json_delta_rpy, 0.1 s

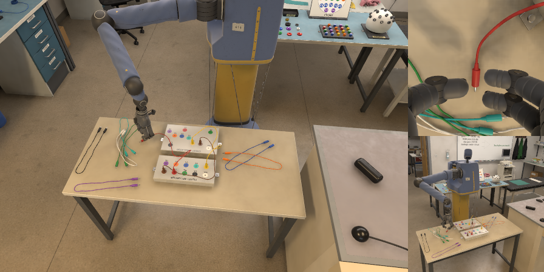R 576 -596 43, 8 -9 -99, 77 63 0, 17, tips 0 -20 159, 15 19 160, -15 19 160. Base. Camera 1591 -226 1249, -64 -1 -77, -1 100 0

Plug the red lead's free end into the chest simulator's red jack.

{"arm": {"position": {"x": 0.6, "y": 0.1, "z": -5.6}}}
